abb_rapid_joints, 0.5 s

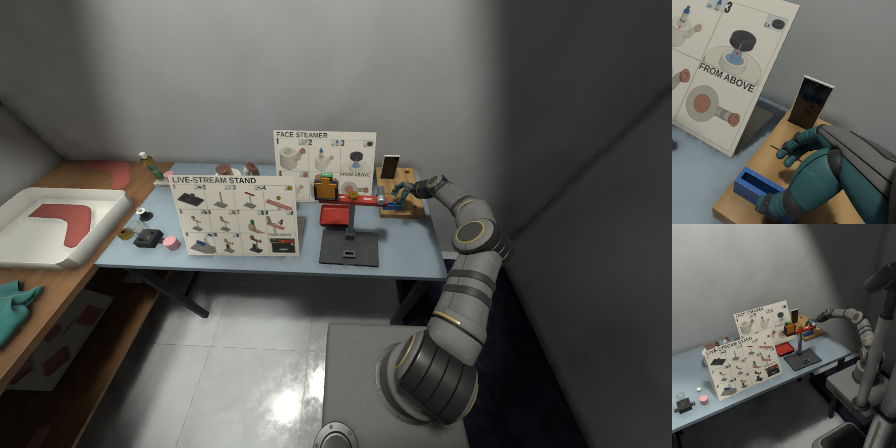R joints 35 72 40 55 0 32 -20, 682 -58 885, 1 45 -89, 100 -1 0, 44, tips 12 10 105, 20 68 105, 6 67 105. Torso joints 577. Base. Head 2 52. Camera 16 161 1543, 62 2 -78, 4 -100 0
MoveAbsJ [35.1,72.1,39.6,54.6,0.4,32.0,-20.3], vmax, fine, tool0;
g_MoveTo 44.4;
Set_thumb [12.5,10.5,104.9];
Set_index [20.1,67.7,105.4];
Set_middle [5.6,67.2,105.0];
Set_torso [577.3];
Set_base [0.0,0.0,0.0];
Set_head [2.3,51.6];

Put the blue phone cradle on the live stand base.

MoveAbsJ [34.5,76.9,40.0,52.5,0.2,30.4,-23.2], vmax, fine, tool0;
g_MoveTo 31.3;
Set_thumb [12.6,17.8,104.5];
Set_index [20.1,60.7,105.5];
Set_middle [5.6,60.9,105.0];
Set_base [-0.2,0.0,0.0];
Set_head [2.1,51.4];
